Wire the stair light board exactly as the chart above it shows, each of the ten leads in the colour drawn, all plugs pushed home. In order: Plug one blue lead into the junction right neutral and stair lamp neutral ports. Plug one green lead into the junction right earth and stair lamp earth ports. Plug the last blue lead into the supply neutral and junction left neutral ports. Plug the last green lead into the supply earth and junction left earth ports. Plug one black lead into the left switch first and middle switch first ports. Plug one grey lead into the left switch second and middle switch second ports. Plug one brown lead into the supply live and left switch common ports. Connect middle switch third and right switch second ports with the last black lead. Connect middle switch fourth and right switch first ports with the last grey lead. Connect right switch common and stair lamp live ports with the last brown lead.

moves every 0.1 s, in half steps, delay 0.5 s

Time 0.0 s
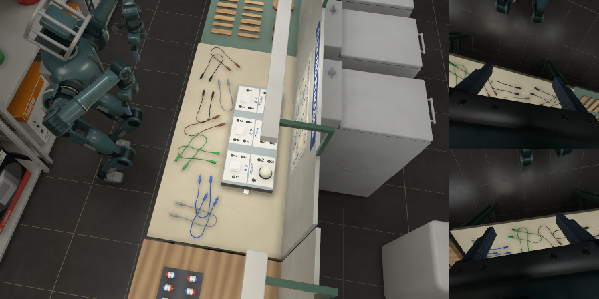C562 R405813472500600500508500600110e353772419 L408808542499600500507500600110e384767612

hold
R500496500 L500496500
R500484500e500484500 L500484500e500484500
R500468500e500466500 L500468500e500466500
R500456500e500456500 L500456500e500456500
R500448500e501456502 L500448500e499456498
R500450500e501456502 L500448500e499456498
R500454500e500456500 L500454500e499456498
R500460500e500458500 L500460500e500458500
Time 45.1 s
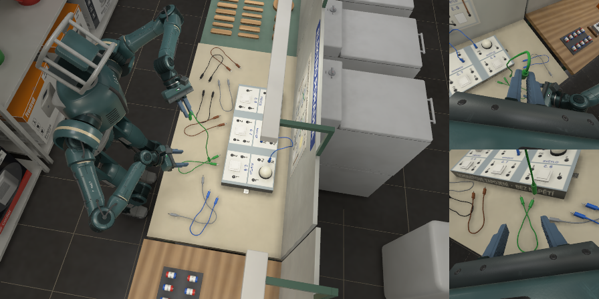C562 R464858427574560531539500408060e394816341 L472790441543571444421500439011e448760546

hold
hold
hold
hold
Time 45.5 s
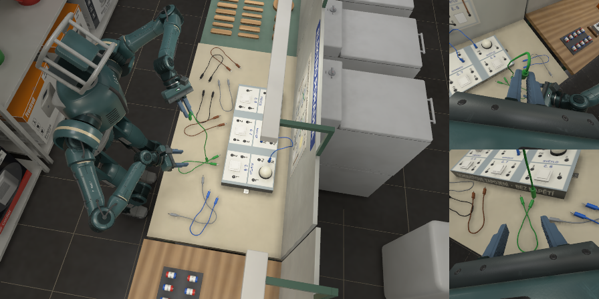C562 R464858427574560531539500408060e394816341 L472790441543571444421500439011e448760546

hold
hold
hold
hold
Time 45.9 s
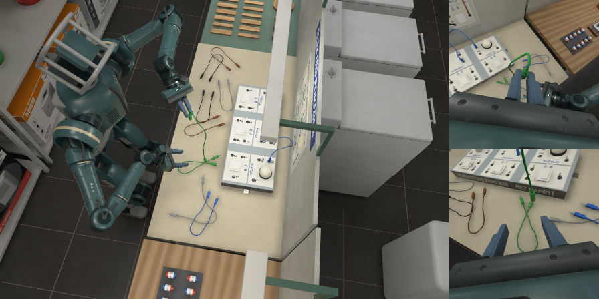C562 R464858427574560531539500408060e394816341 L472790441543571444421500439011e448760546

hold
hold
hold
hold
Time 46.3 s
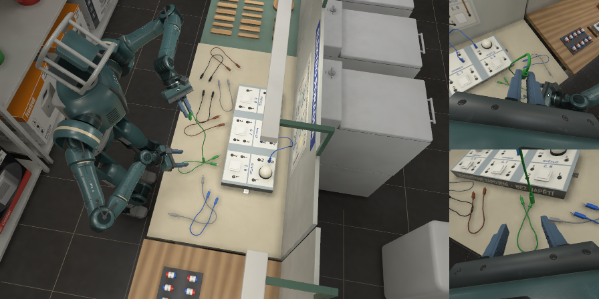C562 R464858427574560531539500408060e394816341 L472790441543571444421500439011e448760546

hold
hold
hold
hold
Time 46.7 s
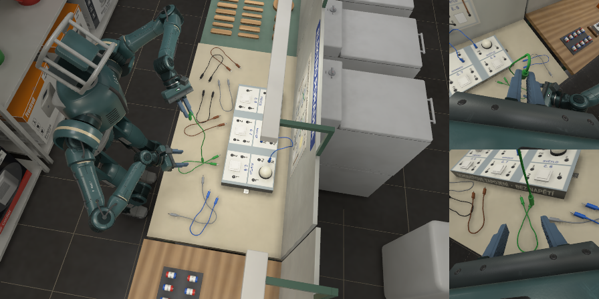C562 R464858427574560531539500408060e394816341 L472790441543571444421500439011e448760546

hold
hold
hold
hold
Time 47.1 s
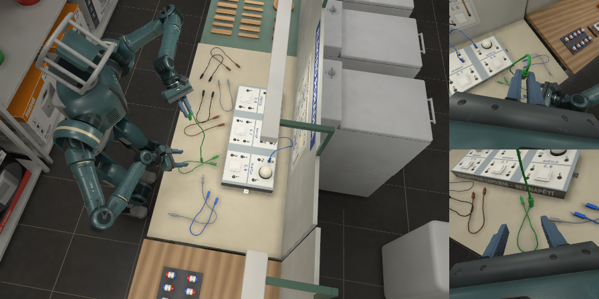C562 R464858427574560531539500408060e394816341 L472790441543571444421500439011e448760546

hold
hold
hold
hold
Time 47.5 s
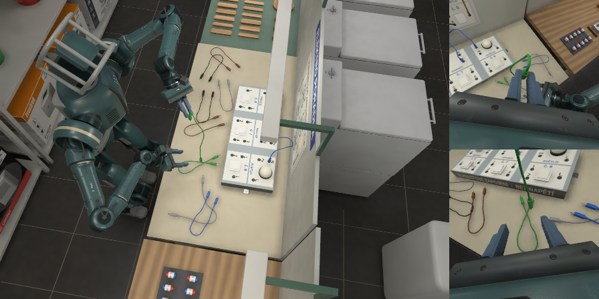C562 R464858427574560531539500408060e394816341 L472790441543571444421500439011e448760546

hold
hold
hold
hold
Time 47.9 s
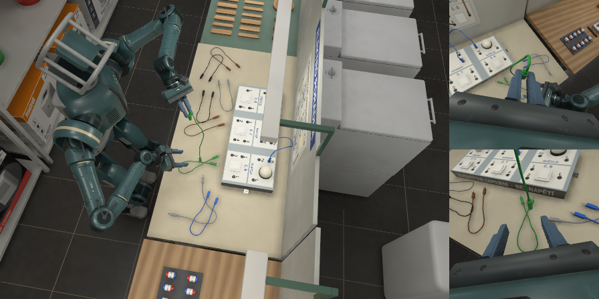C562 R464858427574560531539500408060e394816341 L472790441543571444421500439011e448760546

hold
hold
hold
hold
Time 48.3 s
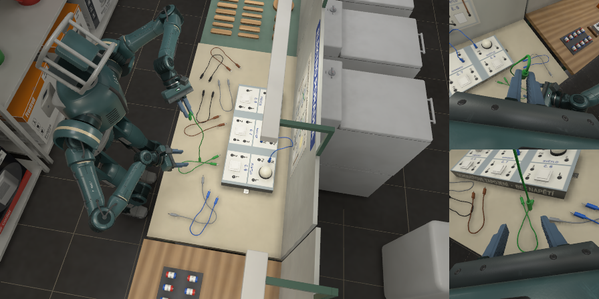C562 R464858427574560531539500408060e394816341 L472790441543571444421500439011e448760546

hold
hold
R510508501499500503480
R524520501496500509500
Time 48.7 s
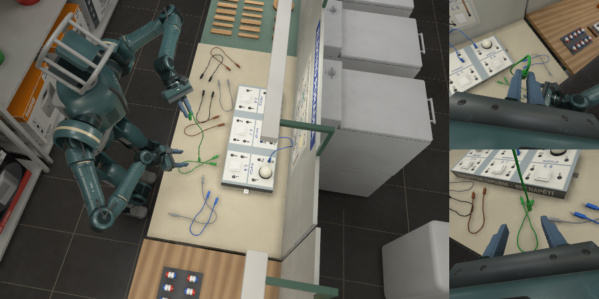C562 R464858427574560531539500408060e394816341 L472790441543571444421500439011e448760546

R543532504493500516500
R553538505493500519500
R555534509495500515500
R548524510496500509500
